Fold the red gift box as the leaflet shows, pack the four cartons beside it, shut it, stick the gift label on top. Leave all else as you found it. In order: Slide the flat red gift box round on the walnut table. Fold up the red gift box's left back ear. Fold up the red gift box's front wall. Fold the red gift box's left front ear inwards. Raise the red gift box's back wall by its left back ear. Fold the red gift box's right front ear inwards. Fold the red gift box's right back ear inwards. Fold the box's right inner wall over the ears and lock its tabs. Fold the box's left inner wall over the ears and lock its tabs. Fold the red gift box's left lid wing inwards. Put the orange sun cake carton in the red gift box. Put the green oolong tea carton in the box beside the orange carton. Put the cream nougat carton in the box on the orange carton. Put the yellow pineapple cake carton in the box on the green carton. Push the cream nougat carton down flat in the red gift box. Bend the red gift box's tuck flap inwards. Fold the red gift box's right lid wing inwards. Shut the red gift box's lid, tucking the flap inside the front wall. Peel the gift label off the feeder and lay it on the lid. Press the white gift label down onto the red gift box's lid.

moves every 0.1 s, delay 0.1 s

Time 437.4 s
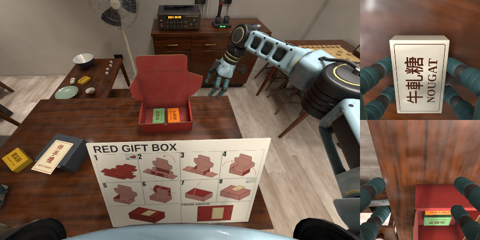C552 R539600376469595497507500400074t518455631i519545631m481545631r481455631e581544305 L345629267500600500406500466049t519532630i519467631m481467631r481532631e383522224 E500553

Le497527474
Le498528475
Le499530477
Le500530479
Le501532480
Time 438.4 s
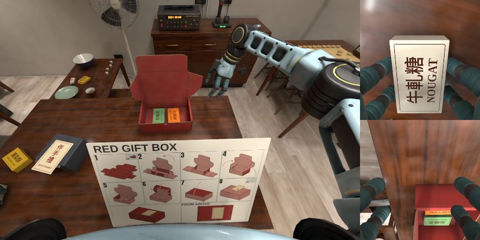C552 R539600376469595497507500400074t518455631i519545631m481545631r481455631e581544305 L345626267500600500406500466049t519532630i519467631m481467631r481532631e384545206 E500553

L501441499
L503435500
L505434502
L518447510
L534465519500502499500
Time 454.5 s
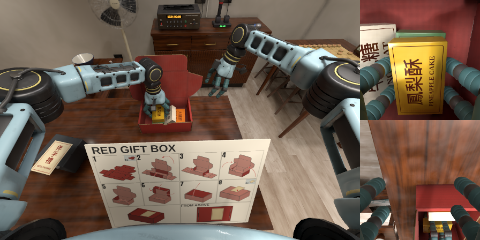C552 R539600376469595497507500400074t518455631i519545631m481545631r481455631e581544304 L476622358500600500400500494049t519531631i519466631m481467631r481532631e425548304 E500553

L499499499
L498500499
L498500499
L498499499
hold
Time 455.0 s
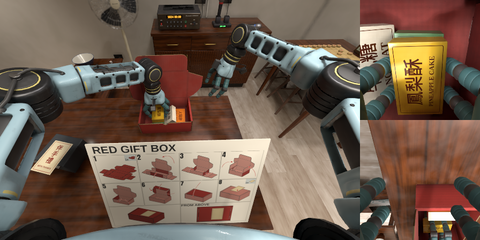C552 R539600376469595497507500400074t518455631i519545631m481545631r481455631e581544304 L476622358500600500400500494049t519531631i519466631m481467631r481532631e425548304 E500553

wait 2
Lt500491498i500513498m500512498r500487498
Lt500497500i500504500m500504500r500496500
Lt500501500i500499500m500499500r500501500
Lt500503500i500497500m500497500r500503500
Lt500505500i500495500m500495500r500505500
Lt500507500i500495500m500495500r500505500
Lt500505500i500497500m500497500
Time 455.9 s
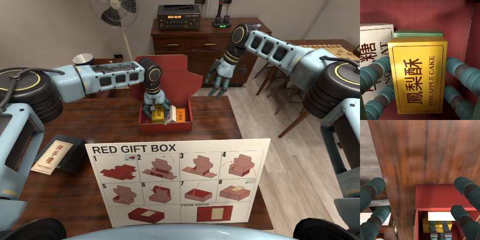C552 R539600376469595497507500400074t518455631i519545631m481545631r481455631e581544305 L476622358500600500400500494057t519535631i519462632m481463631r481536631e425548304 E500553

Li500500499m500499500r500502500
hold
L499495498
L499488498
L501474499
L506464499
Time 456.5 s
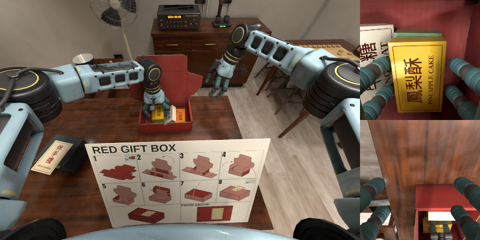C552 R539600376469595497507500400074t518455631i519545631m481545631r481455631e581544305 L475620358500600500400500494061t519539631i519461631m481461631r481539631e424546303 E500553

L519463499e515483503
L532470499
L542480498
L543488498
L532493498
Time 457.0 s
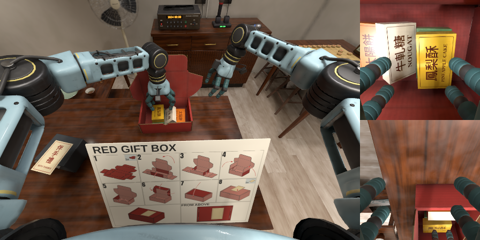C552 R539600376469595497507500400074t518455631i519545631m481545631r481455631e581544305 L485608358500600500400500494061t519539631i519461631m481461631r481539631e433542305 E500553

hold
hold
hold
hold
hold
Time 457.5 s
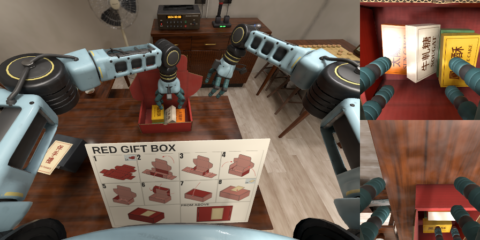C552 R539600376469595497507500400074t518455631i519545631m481545631r481455631e581544305 L492607358500600500400500494061t519539631i519461631m481461631r481539631e436542306 E500553

L500500499e505494500
Le508483498
Le514473497
Le518468495
Le520468493
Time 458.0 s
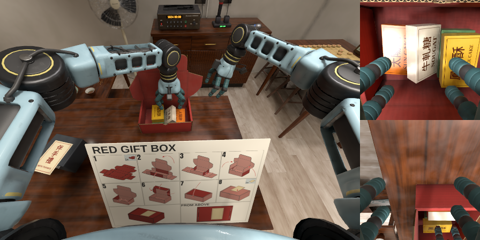C552 R539600376469595497507500400074t518455631i519545631m481545631r481455631e581544305 L492608358500600500400500494061t519539631i519461631m481461631r481539631e439535305 E500553

L499498499e523470492
Le525473491
Le521481493
hold
hold
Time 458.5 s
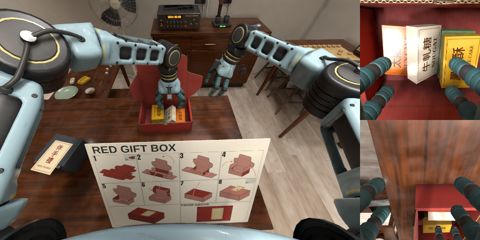C552 R539600376469595497507500400074t518455631i519545631m481545631r481455631e581544305 L492607358500600500400500494061t519539631i519461631m481461631r481539631e447524302 E500553

hold
hold
hold
L502503496499500513500e524513503
L504508495499500526500e542528503
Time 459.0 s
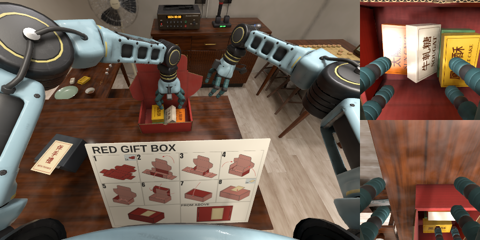C552 R539600376469595497507500400074t518455631i519545631m481545631r481455631e581544305 L492607358497600500400497493061t519539631i519461631m481461631r481539631e449524302 E500553

L504516494499500531500e550540504
L501521495499500528500e544544502
L497520496500500519500e528536502
L494516496e511524502
L492512497
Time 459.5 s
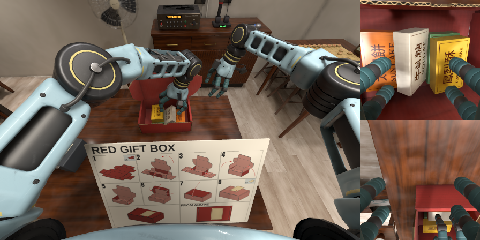C552 R538600376469595497507500400074t518455631i519545631m481545631r481455631e581544304 L491614357465594498406465494062t519539631i519461631m481461631r481539631e462537303 E500553

L491510497
L491509498
L491509498e491509504
L492508498e491510504
L491507498e491509504
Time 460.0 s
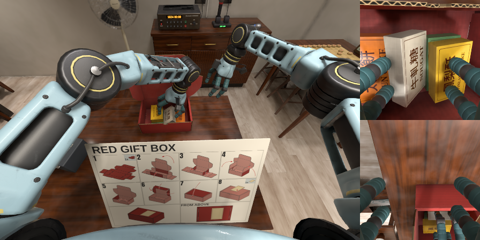C552 R539600376469595497507500400074t518455631i519545631m481545631r481455631e581544305 L488618356464593498407464494062t519539631i519461631m481461631r481539631e459539304 E500553

L489505498e491506504
L488503498i500501501m500501500e489504503
L488501498e488504503
L489500498e490504503
Lm500502500
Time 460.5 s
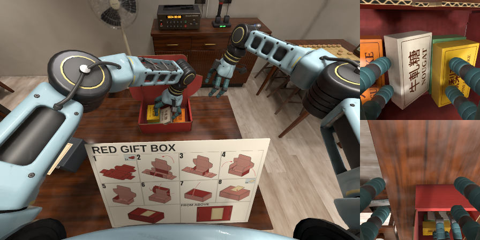C552 R539600376469595497507500400074t518455631i519545631m481545631r481455631e581544305 L484620356464593498407464494062t519539631i519461631m481460631r481539631e454540305 E500553

L495500499
Li500502500
L498499499
Lm500502500
hold
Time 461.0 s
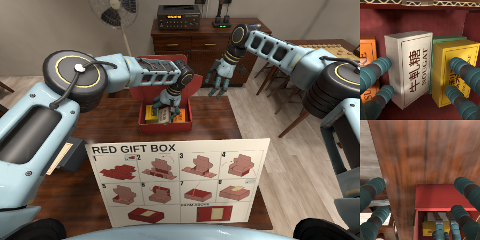C552 R539600376469595497507500400074t518455631i519545631m481545631r481455631e581544305 L483620356464593498407464494062t519539631i519461631m481461631r481539631e453540305 E500553

L500499499
L503500499
L506496499500500499500i500501499e502507500
L508488499500500496500i500500499m500499500e497503501
L506475498501500489500i500499500
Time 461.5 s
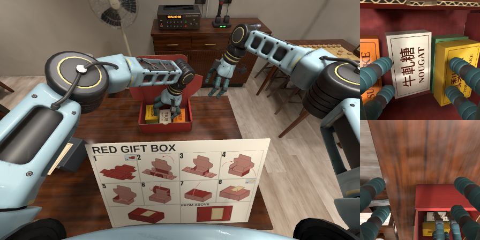C552 R539600376469595497507500400074t518455631i519545631m481545631r481455631e581544305 L485619356465594498406465494060t519539631i519462631m481462631r481539631e453541305 E500553

L503461497501500479500
L498448494503506473500
L494438490506517473500
L491435487510529480500e434464481
L489437485514539489500e444466477
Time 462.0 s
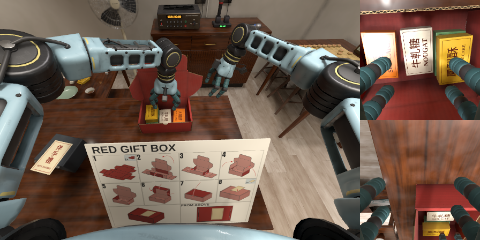C552 R539600376469595497507500400074t518455631i519545631m481545631r481455631e581544304 L486600354495600507400494507062t519539631i519461631m481461631r481539631e431529302 E500553

L489441485518545497500
L489444485519547501500
L490445489520548503500
L492444495520548506500e469486477
L495443505521548509500e479488481
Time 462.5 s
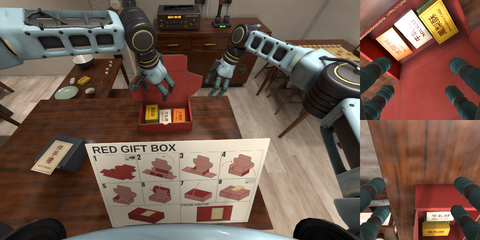C552 R539600376469595497507500400074t518455631i519545631m481545631r481455631e581544305 L482577351508595532424485563062t519539631i519461631m481461631r481539631e413520292 E500553

L499442515521547512500e490489487
L503441523521546514500e497491493
L505441529521546515500e502493497
L504455532518540513500e505498502
L502480532512529509500
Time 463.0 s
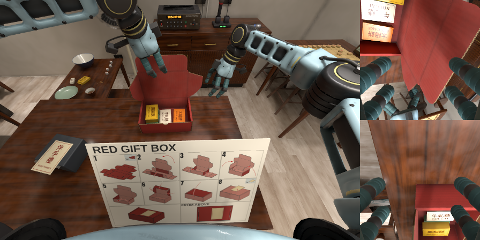C552 R539600376469595497507500400074t518455631i519545631m481545631r481455631e581544305 L483554360518585549479455587062t519539631i519461631m481461631r481539631e411516289 E500553

L501499527506517505500
L500506517
hold
hold
hold
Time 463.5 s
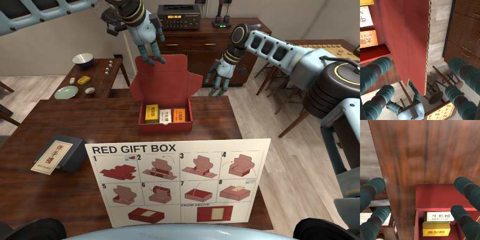C552 R539600376469595497507500400074t518455631i519545631m481545631r481455631e581544304 L483554367522584550494450586062t519539631i519461631m481461631r481539631e413518291 E500553

hold
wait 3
L501500499
hold
hold
hold
